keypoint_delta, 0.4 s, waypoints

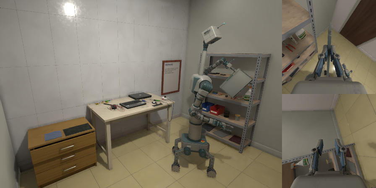R 1104 916 1712, 94 32 -11, -32 95 2, 36. L 1255 252 2065, 72 61 -33, -29 -16 -94, 7. Base. Camera 1532, 0 27 96, 100 0 0

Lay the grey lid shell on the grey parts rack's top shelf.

R500500500500499501500499500 L447473631508406445511416424 B500500500
